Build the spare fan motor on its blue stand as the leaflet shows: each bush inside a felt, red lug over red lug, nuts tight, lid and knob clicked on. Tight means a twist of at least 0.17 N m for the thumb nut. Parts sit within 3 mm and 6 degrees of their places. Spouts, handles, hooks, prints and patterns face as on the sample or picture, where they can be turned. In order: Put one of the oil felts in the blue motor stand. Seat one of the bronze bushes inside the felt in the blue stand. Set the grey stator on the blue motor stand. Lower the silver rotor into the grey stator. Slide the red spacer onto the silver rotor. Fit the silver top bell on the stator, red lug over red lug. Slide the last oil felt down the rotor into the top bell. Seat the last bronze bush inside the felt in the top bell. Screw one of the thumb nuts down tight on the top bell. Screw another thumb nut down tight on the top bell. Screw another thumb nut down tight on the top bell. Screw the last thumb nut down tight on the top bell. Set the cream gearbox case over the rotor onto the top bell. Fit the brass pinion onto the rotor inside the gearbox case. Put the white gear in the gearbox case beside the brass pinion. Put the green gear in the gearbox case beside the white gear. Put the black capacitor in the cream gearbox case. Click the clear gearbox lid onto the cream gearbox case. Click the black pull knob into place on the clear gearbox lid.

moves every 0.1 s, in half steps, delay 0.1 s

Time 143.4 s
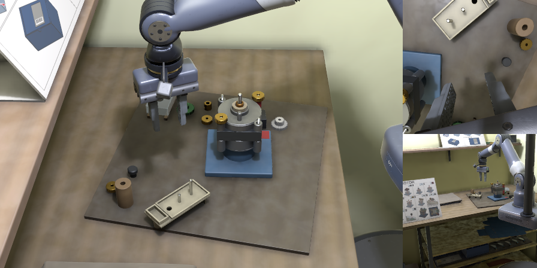C541 R480699486501600501409502459041e558609487

R420508476500422502500
R426506476500424502500
R436506477500430502500
R446510482500442500500
R455522490500458500500
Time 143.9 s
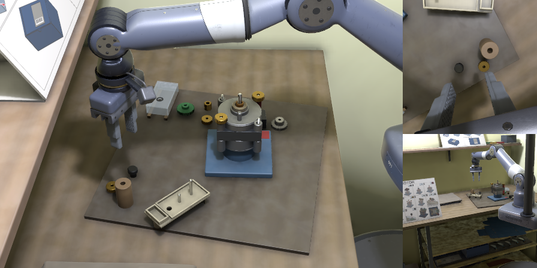C541 R459702479501600501459501409041e543630484

R467544495498474502500
R486562497
R498562500
R500546502
R500526502
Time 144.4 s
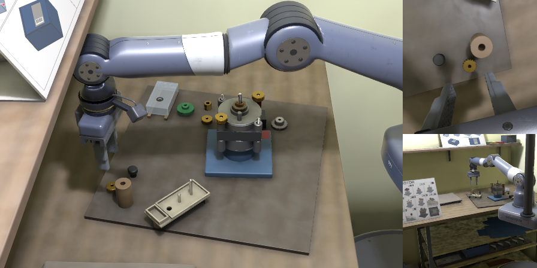C541 R452715477501600500479501402041e536646483

R502510500
R502500500
hold
hold
R502508502
